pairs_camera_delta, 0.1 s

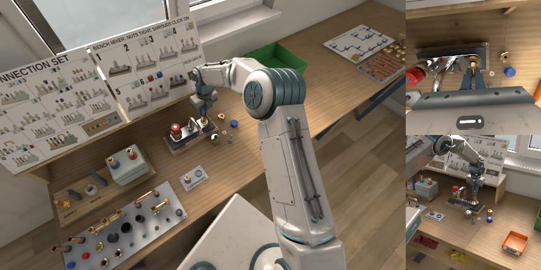R 4 -102 860, -1 53 85, 84 -46 29, 7. Base. Head 41 58. Camera 797, 0 -53 -85

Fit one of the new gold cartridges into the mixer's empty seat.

position x=+0 y=+2 z=+2 grip=-7 | base forward=+0 left=+0 turn_left=+0.0 | head pan=-0.1 tilt=+0.0
